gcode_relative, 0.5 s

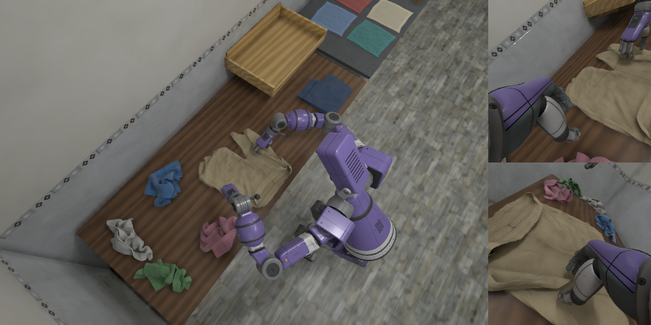R 591 -49 52, 0 0 -100, 26 97 0, 42, tips 15 18 124, 21 75 125, 4 75 125, -12 76 122. L 522 323 212, 0 0 -100, -94 35 0, 42, tips 15 -18 125, 21 -76 125, 4 -75 125, -13 -76 121. Base. Camera 235 647 1583, 24 -33 -91, -79 -61 2

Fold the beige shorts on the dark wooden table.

T1 G91 G1 X1.0 Y2.4 Z-28.6 A0.0 B0.0 C0.0 S42.5
T2 G91 G1 X0.0 Y0.0 Z0.0 A0.0 B0.0 C0.0 S42.1
